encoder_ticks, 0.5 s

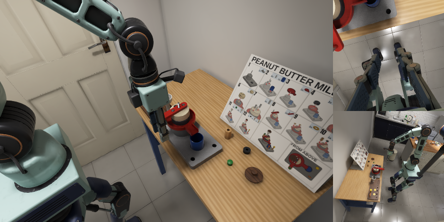R joints 12 6 -9 131 1 43 -14, 346 -116 227, 0 -1 -100, -12 -99 1, 36. Torso joints 410. Base. Camera 190 -466 640, 36 65 -67, 79 -59 -16
2182,2116,1951,3538,2058,2537,1886,36,410,0,0,2048

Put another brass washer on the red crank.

2180,2108,1953,3521,2053,2571,1875,31,410,0,0,2048
